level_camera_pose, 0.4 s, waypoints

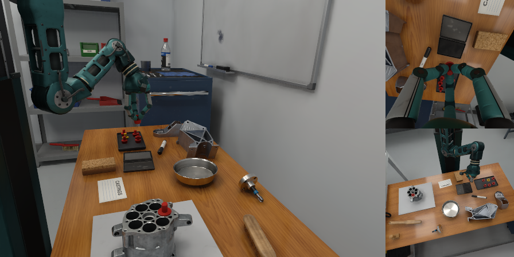R -200 252 891, -1 100 1, -100 -1 3, 6, tips 0 -11 151, 10 6 152, -9 5 151. Base. Camera 427, 1 31 95, 100 -3 0
R450563473499600501400499503006t500500500i500500500m500500500 B500500500

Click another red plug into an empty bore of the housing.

R465563445500600500410500545024t500523484i469482474m530483475
